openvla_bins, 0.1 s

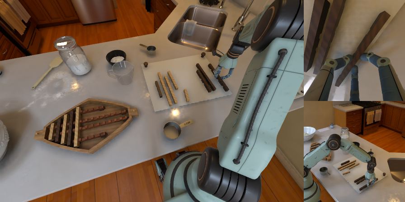R 422 -164 757, 1 51 86, 97 -21 11, 24, tips 0 -12 148, 20 13 147, -20 13 147. Base. Camera 596, 0 -52 -86

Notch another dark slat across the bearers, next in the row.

128 125 122 128 128 128 16 128 128 128 130 133 129 126 133 129 128 128 128
